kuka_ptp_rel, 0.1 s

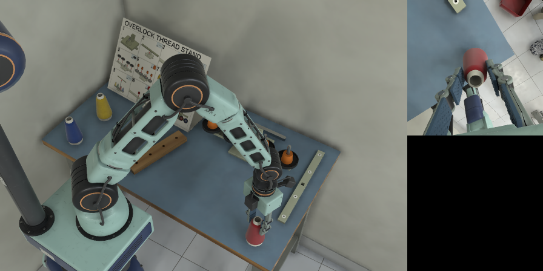R joints 43 34 -5 117 6 29 -33, 317 -313 878, -1 1 -100, -33 -94 0, 43. Torso joints 396. Base. Camera -353 -582 2083, 54 37 -75, 56 -83 -1

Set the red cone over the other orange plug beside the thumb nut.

PTP_REL {A1 -2.46, A2 -1.11, A3 -0.19, A4 -1.48, A5 -0.17, A6 2.51, A7 2.53}
GRIP(36.5)
